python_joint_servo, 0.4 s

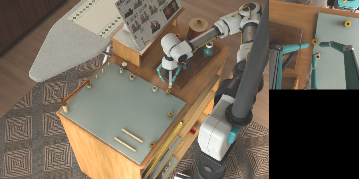R joints 74 72 -97 132 71 -78 -5, 412 -300 102, 0 0 -100, 39 92 0, 37, tips 0 -25 199, 22 12 199, -22 13 199. Torso joints 439. Base. Camera -146 678 1615, 37 -45 -81, -81 -58 -4
arm.servo_j([1.299, 1.248, -1.686, 2.302, 1.245, -1.357, -0.080])
arm.gripper.move(0.037)
arm.move_thumb(0.000, -0.025, 0.199)
arm.move_index(0.022, 0.012, 0.199)
arm.move_middle(-0.022, 0.013, 0.199)
torso.move(0.439)
base.move(0.000, 0.000, 0.000)

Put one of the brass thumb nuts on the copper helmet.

arm.servo_j([1.206, 1.213, -1.728, 2.247, 1.136, -1.268, -0.111])
arm.move_thumb(0.000, -0.024, 0.199)
arm.move_middle(-0.021, 0.013, 0.199)
